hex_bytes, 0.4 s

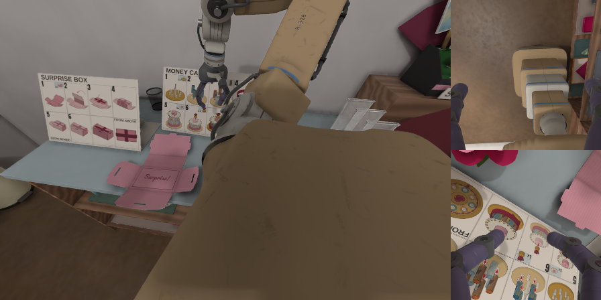R -51 288 515, -12 98 14, -94 -6 -35, 47, tips 0 -32 146, 0 31 146. L -387 208 -128, 0 100 0, 18 0 98, 126, tips 0 75 146, 0 -74 147. Base. Head -80 46. Camera 1346, 0 73 69, 100 0 0

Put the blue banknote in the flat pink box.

8AC3848DA84E89797EA048008008008008008008047FF803800800800000800800800800800800800800800800800
